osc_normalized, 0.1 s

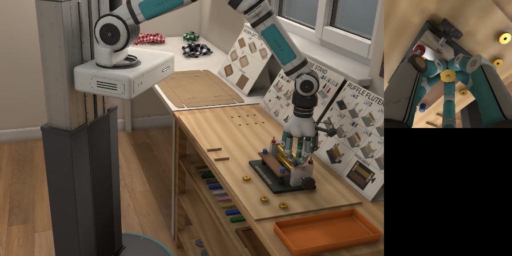R 652 94 122, 0 0 -100, -92 -39 0, 20, tips 0 -17 146, 15 -8 146, 15 10 146, -9 17 147, -16 -8 146. Base. Camera 838 -1255 792, -35 85 -40, 92 39 3

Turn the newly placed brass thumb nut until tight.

[0.000, 0.000, 0.000, 0.000, 0.000, 0.000, 0.74, 0.000, -0.013, 0.003, 0.012, -0.014, 0.006, 0.016, 0.009, 0.006, -0.005, 0.022, 0.006, -0.017, -0.006, 0.007, 0.000, 0.000, 0.000]
